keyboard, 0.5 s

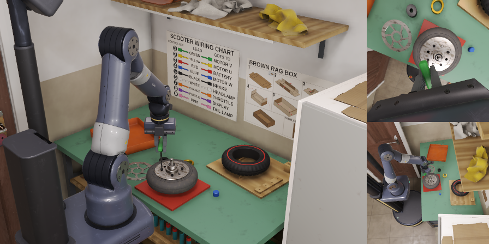R -92 877 1503, 0 100 1, 100 0 -5, 15. Base. Camera 1060, 0 45 89, 100 1 0

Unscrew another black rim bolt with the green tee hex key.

> w1 q61 l1 x15
